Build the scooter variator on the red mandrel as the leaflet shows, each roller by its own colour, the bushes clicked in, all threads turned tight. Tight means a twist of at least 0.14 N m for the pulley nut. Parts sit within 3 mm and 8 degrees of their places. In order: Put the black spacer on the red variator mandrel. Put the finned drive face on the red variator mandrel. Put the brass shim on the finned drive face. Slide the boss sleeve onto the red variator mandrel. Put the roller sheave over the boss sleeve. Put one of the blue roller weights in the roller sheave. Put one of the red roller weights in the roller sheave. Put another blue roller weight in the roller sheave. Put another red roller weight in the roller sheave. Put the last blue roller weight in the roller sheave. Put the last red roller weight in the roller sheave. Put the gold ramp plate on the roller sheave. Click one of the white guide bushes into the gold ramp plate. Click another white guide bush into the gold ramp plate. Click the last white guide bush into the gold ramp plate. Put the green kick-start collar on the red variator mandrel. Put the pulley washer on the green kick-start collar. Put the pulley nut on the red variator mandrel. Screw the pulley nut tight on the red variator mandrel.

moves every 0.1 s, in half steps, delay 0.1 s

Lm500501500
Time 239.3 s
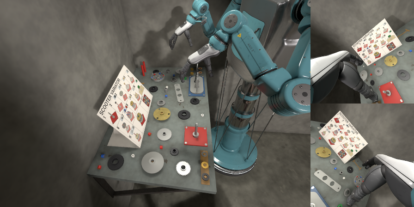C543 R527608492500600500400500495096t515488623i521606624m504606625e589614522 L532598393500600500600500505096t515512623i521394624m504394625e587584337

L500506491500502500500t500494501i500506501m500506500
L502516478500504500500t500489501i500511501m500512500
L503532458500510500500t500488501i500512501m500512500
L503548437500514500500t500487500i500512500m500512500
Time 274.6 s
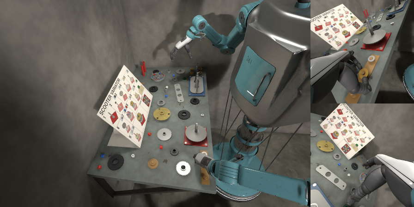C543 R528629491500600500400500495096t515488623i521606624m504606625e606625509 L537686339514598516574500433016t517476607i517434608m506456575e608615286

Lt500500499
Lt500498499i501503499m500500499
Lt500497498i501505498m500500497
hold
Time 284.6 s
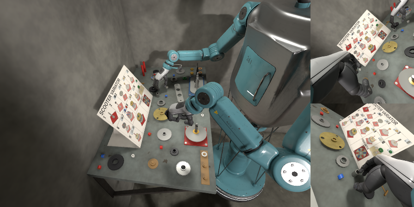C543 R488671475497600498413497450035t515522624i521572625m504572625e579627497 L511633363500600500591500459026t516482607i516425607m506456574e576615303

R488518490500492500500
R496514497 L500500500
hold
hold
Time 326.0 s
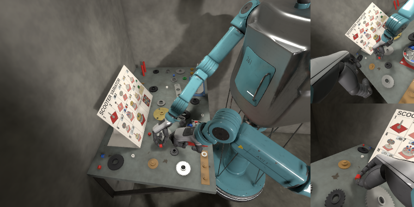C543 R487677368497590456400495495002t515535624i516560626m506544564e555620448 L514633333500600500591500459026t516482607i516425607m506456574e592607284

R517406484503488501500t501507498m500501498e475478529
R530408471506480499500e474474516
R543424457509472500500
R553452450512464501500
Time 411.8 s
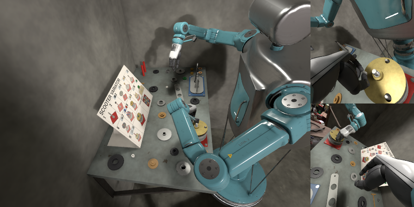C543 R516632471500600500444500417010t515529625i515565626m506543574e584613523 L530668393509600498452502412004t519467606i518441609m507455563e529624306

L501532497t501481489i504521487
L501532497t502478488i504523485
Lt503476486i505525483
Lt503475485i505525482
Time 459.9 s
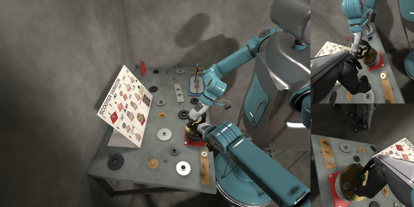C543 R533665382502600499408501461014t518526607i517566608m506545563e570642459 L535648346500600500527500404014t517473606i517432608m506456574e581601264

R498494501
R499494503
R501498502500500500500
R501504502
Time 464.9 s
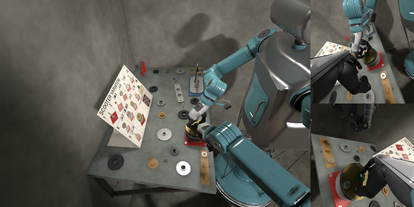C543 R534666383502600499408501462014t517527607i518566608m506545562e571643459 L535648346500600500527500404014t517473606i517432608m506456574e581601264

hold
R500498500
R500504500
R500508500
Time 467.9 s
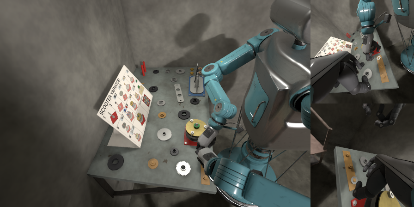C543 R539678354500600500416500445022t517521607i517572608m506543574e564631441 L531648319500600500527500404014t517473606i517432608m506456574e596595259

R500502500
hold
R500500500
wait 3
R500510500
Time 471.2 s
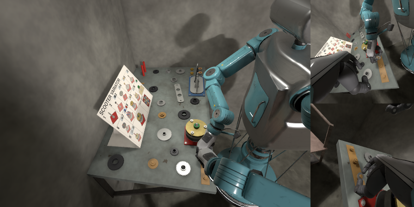C543 R539686354500600500416500445010t517528607i518564608m506543568e567636441 L531648319500600500527500404014t517473606i517432608m506456574e596595259

R500498500m500500497
R500488500
R500474500m500500497
R500460500
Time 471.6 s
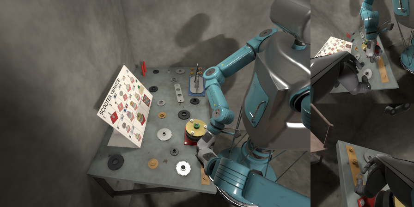C543 R539683354500600500416500445010t517528607i518564609m506543565e566635441 L531648319500600500527500404014t517473606i517432608m506456574e596595259

R499446503
R497426508500502500500i501494497m500501499
R497412520500504500500e472446515
R491418543500508500500e465432536
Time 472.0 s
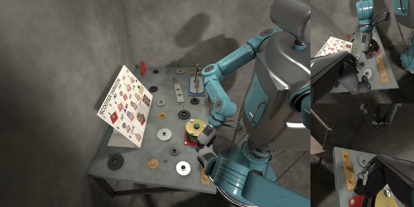C543 R539669356500600500416500447010t517528607i518564608m506544563e562628442 L531648319500600500527500404014t517473606i517432608m506456574e596595259

R486434568502512499500e467428558
R484452585502516499500e480448574
R483464592500518500500e493472578
R486484584500516500500e503494571
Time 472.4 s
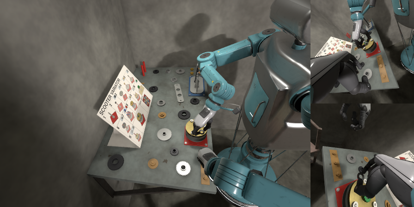C543 R535657372499600500410499456010t517528607i518564608m506544563e558617457 L531648319500600500527500404014t517473606i517432608m506456574e596595259

R487502570502512499500e507502560
R493518542502508499500
R496524518
R499518503
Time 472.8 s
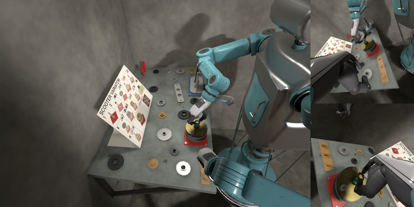C543 R534660382500600500408500462010t517528607i518564608m506544563e559619465 L531648319500600500527500404014t517473606i517432608m506456574e596595259

hold
hold
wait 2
R500500500497500499500
R498502501493500499500
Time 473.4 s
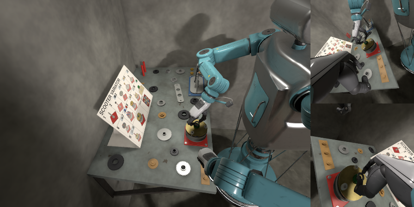C543 R534661382500600500408500462010t517528607i518564608m506544563e559620465 L531648319500600500527500404014t517473606i517432608m506456574e596595259

R499506503493500499500
R499510503
R500512500
R499512498
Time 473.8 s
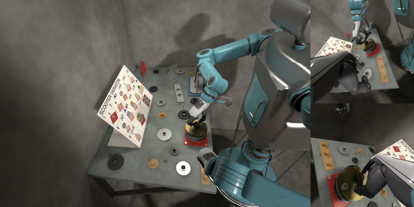C543 R534662382500600496408499462010t517528607i518564608m506544563e560621467 L531648319500600500527500404014t517473606i517432608m506456574e596595259

R500512500
R500512500
R500508500
hold
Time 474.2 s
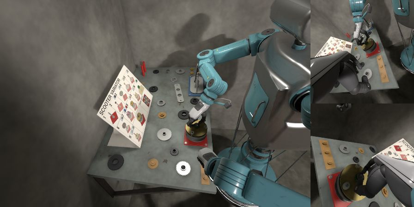C543 R533665382500600496408499462010t517528607i518564608m506544563e561623467 L531648319500600500527500404014t517473606i517432608m506456574e596595259

hold
R500502500t500502499i501495498
Rt500501499i500498499
Rt500499500i500501500
R500500500t500498500i500502500
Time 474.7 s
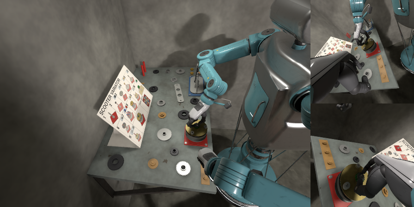C543 R533665382500600496408499462011t517528607i518564608m506544563e561623467 L531648319500600500527500404014t517473606i517432608m506456574e596595259

Rt500497500i500503500
Rt500497500
Rt499494500i499507500m500499504
Rt499496500i499505500m500500506
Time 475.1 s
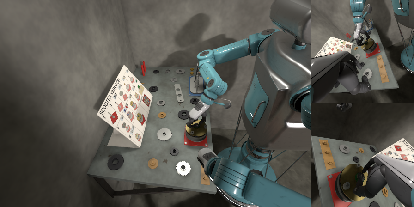C543 R533665382500600496408499462015t517525607i517567608m506544563e561623467 L531648319500600500527500404014t517473606i517432608m506456574e596595259

Rm500500506
R500496500i500501499m500500506
R500482500m500500505
R500464500t500501500
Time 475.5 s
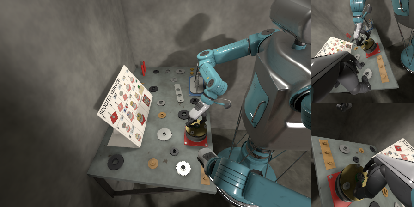C543 R534664382500600496408499462021t516522607i517571608m506544571e560622467 L531648319500600500527500404014t517473606i517432608m506456574e596595259

R500440504m500500502
R500420509e488452507
R500408521e490444515
R495404534e492444524
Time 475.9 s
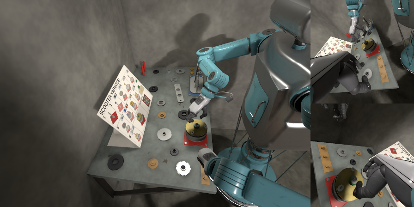C543 R533650384500600496408499462020t516522607i517572607m506544574e558613468 L531648319500600500527500404014t517473606i517432608m506456574e596595259

R494414553e501452540 L500500500
R492426570502502499500
R490442584
R490454593502502499500
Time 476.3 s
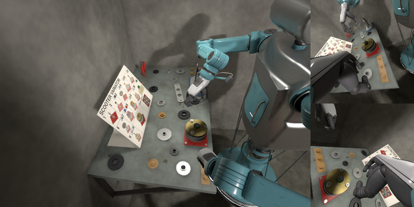C543 R532633396500600497407499462020t516522607i517572607m506544574e560605479 L531648319500600500527500404014t517473606i517432608m506456574e596595259

R489460596
R489460596503502501500
R489460596
R489460596504502500500
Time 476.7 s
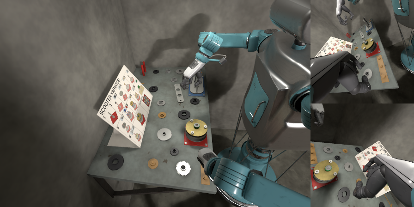C543 R530624416500600498407499463020t516522607i517572607m506544574e568602495 L531648319500600500527500404014t517473606i517432608m506456574e596595259

R489462591
R491466582e542482550
R491474561e532486535
R494484539e523490522
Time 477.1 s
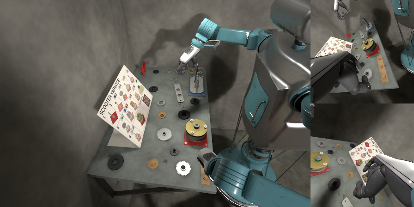C543 R528617435500600499407499464020t516522607i517572607m506544574e577599506 L531648319500600500527500404014t517473606i517432608m506456574e596596259

R497492520e512494510
Re504496503
hold
hold
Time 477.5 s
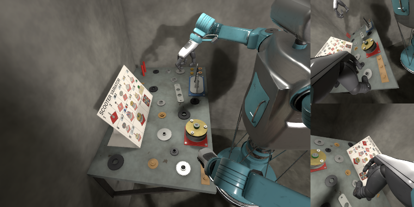C543 R527615438500600499407500464020t516522607i517572607m506544574e578598507 L531648319500600500527500404014t517473606i517432608m506456574e596595259

B500499501
B501497508
B503492520
B505486535
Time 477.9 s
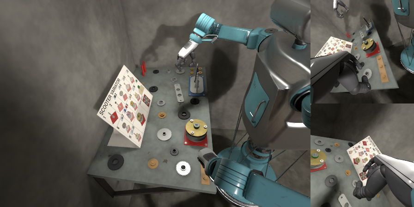C543 R526615437500600500407500463020t516522607i517572607m506544574e575598507 L532648318500600500529500404014t517473606i517432608m506456574e599595260

B507481549
B508477559
B510474566
B511473571
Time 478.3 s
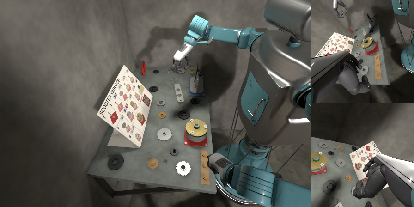C543 R519615429500600500414500449020t516522607i517572607m506544574e554598505 L542648312500600500543500410014t517473606i517432608m506456574e620595265

B511472573
B510473571
B510475565
B508478557
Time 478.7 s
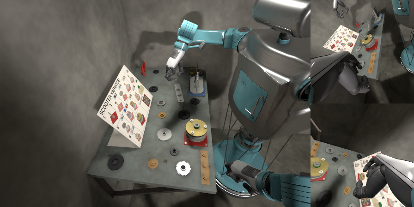C543 R510615415500600500427500431020t516522607i517572607m506544574e528598497 L558648306500600500562500421014t517473606i517432608m506456574e644595277

B507482547
B505487534
B503493520
hold
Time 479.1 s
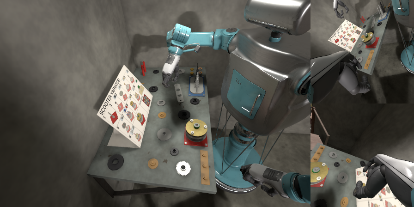C543 R506615406500600500437500423020t516522607i517572607m506544574e515598490 L568648304500600500572500430014t517473606i517432608m506456574e655595285

hold
hold
hold
hold
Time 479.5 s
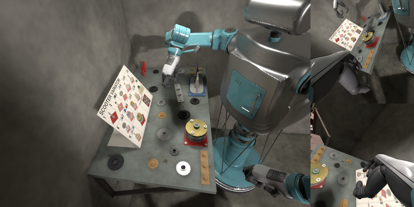C543 R506615405500600500437500422020t516522607i517572607m506544574e516598490 L569648303500600500572500430014t517473606i517432608m506456574e655595284

R500506500e498512496 L500506500
R499520498e494534492 L500520500e497514499
R497536499e489554488 L499536498e497524499
R497550499e486566487 L497548499e497532499
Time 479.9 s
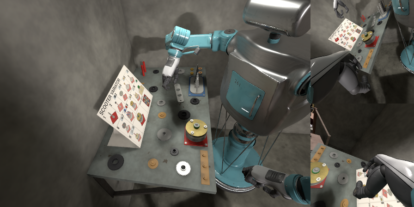C543 R506619405500600499437500422020t516522607i517572607m506544574e514604489 L569652303500600500572500430014t517473606i517432608m506456574e655598284

R497558499502500499500e487572489 L498558501e495536498
R499550498e488562490 L500550500502500499500e497532499
R500542500e489552492 L502542499e497526499
R500536500e488546495 L500538500e497524499
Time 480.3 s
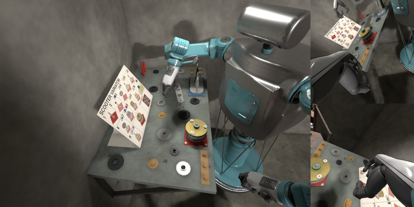C543 R505630405501600500437500422020t516522607i517572607m506544574e512618487 L568663303500600501572500430014t517473606i517432608m506456574e654605284

R500538500e487546493 L500538500e498524501
R500540500e487550493 L500540500e498524501
R500538500e486550491 L500538500e498524501
R502538499e486548491 L500538500e498522501
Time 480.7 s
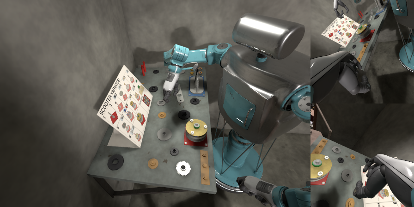C543 R505638405500600500437500422020t516522607i517572607m506544574e509628485 L568671303500600501572500430014t517473606i517432608m506456574e653610284

R502536499e486546491 L501536502e499520503
R501530502e486544491 L501532502498500501500e499518503
R503520501e485536488 L500520500e501516506
R503508501498500501500e489520492 L502508499
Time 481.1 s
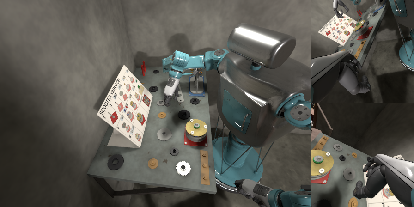C543 R506645405500600500437500422020t516522607i517572607m506544574e506637483 L568677303500600500572500430014t517473606i517432608m506456574e653614285

Re495508496
hold
hold
hold
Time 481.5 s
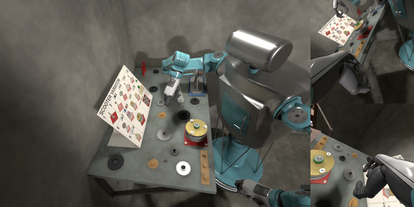C543 R506645405500600499437499422020t516522607i517572607m506544574e506638483 L569677303500600500572500430014t517473606i517432608m506456574e653614285

R494494514e504486520
R491484534t500502499i500498500m500500499e510474545
R482486564m500500501e523480569
R473494586m499500500e537496591
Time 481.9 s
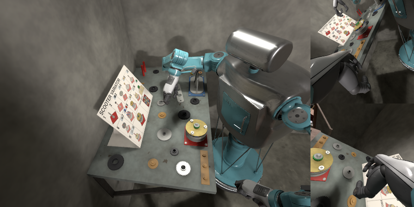C543 R504642412500600499437499422018t516524606i517570607m506544574e508634491 L569677303500600500572500430014t517473606i517432608m506456574e653614285

R467502601500502500500m500500501
R466506608i500498500m500500499
R467508610i500500501m501500500
R466510608502502499500m500500501
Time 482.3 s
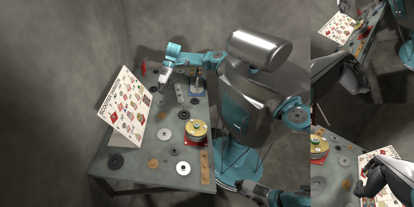C543 R497643434500600499437499423017t516525606i517569608m506544574e521635513 L569677303500600500572500430014t517473606i517432608m506456574e653614285

R464512607i500501500m500500501
R464514607 L500500500
R462514608
R459514607
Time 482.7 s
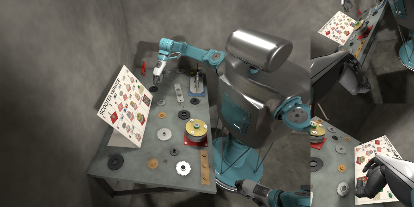C543 R489646457500600500436500423017t516525606i517570608m506543575e540628530 L569677303500600500572500430014t517473606i517432608m506456574e653614285

R456516605500502500500
R452518602
R448518599501502502500
R443518598503502501500
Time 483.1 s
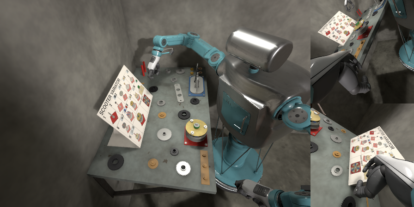C543 R479649478500600499435500424017t516525606i517570608m506543575e551619535 L569677303500600500572500430014t517473606i517432608m506456574e653614285

R436520593
R429524585502502499500
R421530573
R413536559503502501500
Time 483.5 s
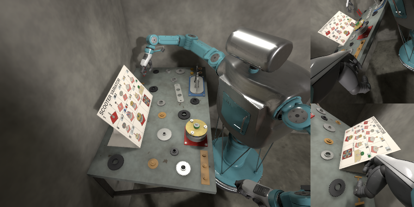C543 R464654497501600499434500425017t516525606i517570608m506543575e544626532 L569677303500600500572500430014t517473606i517432608m506456574e653614285

R409550538503502501500
R409562516
R413572494
R418576477
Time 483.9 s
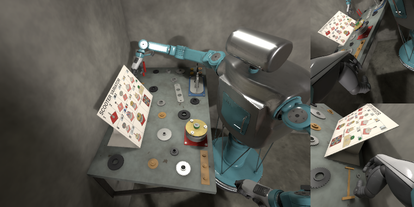C543 R446666502501600500433500425017t516525606i517570608m506543575e527637520 L569677303500600500572500430014t517473606i517432608m506456574e653614285

R428572466 L500500500
R439566462
R459550469
R476534481
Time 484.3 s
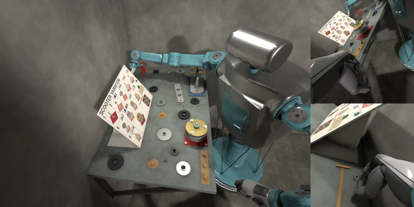C543 R434680496501600500433500425017t516525606i517570608m506543575e516640506 L569677303500600500572500430014t517473606i517432608m506456574e653614285

R489518492
hold
R499500498
hold
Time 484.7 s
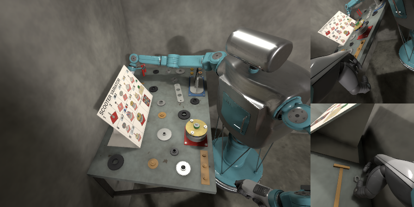C543 R432682495500600501433501425017t516525606i517570608m506543575e515641504 L569677303500600500572500430014t517473606i517432608m506456574e653614285

hold
hold
R500514500
R501528502
R500534500
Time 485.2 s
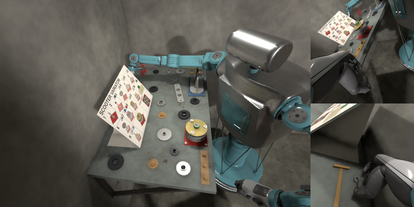C543 R432684495500600501433501425017t516525606i517570608m506543575e515642504 L569677303500600500572500430014t517473606i517432608m506456574e653614285

R500530500
R500520500
hold
hold
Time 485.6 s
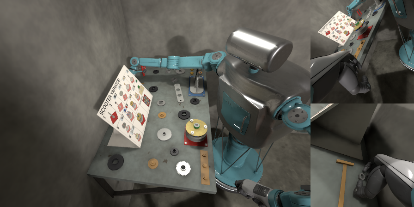C543 R432689495500600501433500425017t516525606i517570608m506543575e516643504 L569677303500600500572500430014t517473606i517432608m506456574e653614285

hold
Rt501504501i500495500
hold
Rt501504500i501495500
Ri501495500
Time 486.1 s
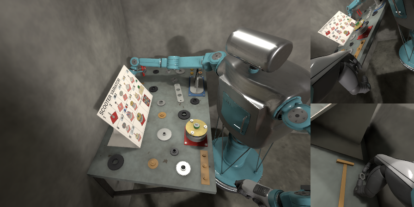C543 R432689495500600501433500425011t517528607i517565608m506543575e516643504 L569677303500600500572500430014t517473606i517432608m506456574e653614285

Rt500502500i500495500
Rt500502500i500495500
Rt500503500i500495500
Rt500500499i500498499m500500499
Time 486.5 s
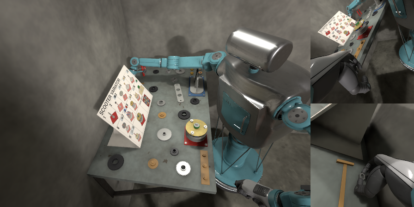C543 R432689495500600501433500425007t517530607i518561608m506543575e516643504 L569677303500600500572500430014t517473606i517432608m506456574e653614285

Rt501503498i501496497m500500497
Rt501507496i502493495
Rm500500497
Rt500508497i501491496m500500497
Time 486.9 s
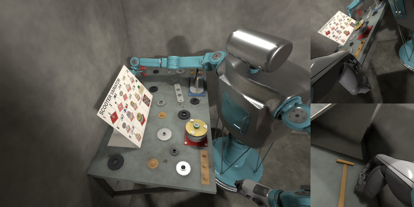C543 R432689495500600501433500425006t518531606i519561608m506544572e516643504 L569677303500600500572500430014t517473606i517432608m506456574e653614285

Ri501490496m500500497
Rm500500497
Rm500500497
R500494500
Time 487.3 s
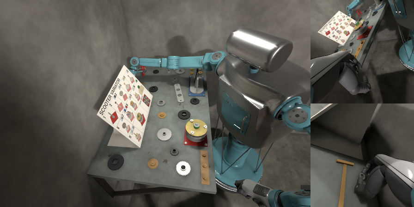C543 R432689495500600501433500425006t518531607i518561608m507544568e516643504 L569677303500600500572500430014t517473606i517432608m506456574e653614285

R500482500t500508496m500500497
R505464502
R512448505i502490495m500500497
R521430509e518476534
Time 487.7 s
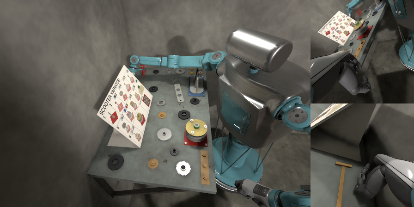C543 R434682495500600501433501425006t518531607i518561609m507544565e517642506 L569677303500600500572500430014t517473606i517432608m506456574e653614285

R528412515
R536402517m500501499
R540400515
R547402516
